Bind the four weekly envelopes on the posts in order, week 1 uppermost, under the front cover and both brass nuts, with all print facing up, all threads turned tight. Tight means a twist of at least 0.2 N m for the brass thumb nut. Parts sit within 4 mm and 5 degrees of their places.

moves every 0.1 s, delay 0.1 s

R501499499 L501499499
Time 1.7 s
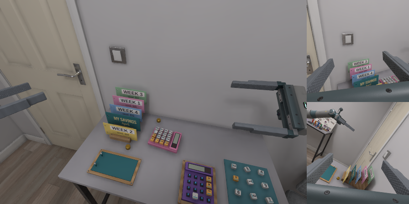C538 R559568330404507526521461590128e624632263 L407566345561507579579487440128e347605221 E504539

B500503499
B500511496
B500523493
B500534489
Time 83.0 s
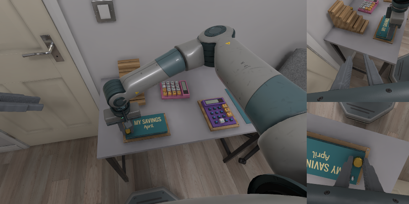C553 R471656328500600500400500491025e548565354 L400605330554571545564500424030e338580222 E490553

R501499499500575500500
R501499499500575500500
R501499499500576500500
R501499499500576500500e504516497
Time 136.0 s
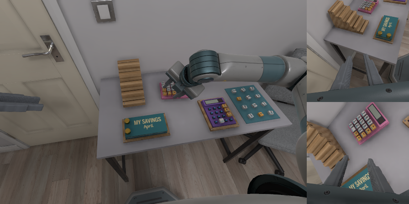C553 R518622360478587545571546446050e616577334 L400605330554571545564500424030e337580222 E490553

hold
hold
hold
hold
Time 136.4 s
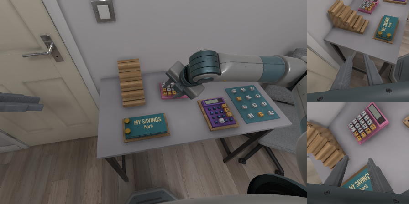C553 R518622360478587545571546446050e616577334 L400605330554571545564500424030e337580222 E490553

done
